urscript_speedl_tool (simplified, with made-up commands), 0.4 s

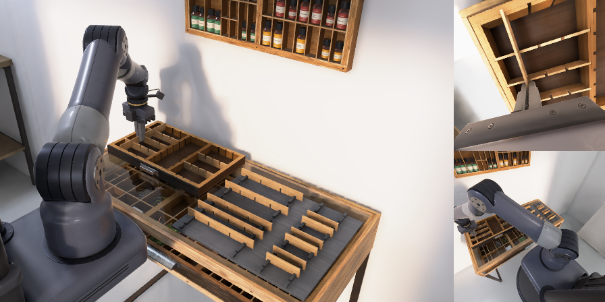R -281 743 1339, 0 100 0, 80 0 -60, 3. Base. Camera 780, 1 51 86, 100 -3 0

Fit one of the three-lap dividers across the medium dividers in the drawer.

speedl(in_tool([-0.001, -0.001, 0.001, 0.01, -0.01, 0.00]), a=5)
rq_move(254)
set_base([0.000, 0.000, 0.000])
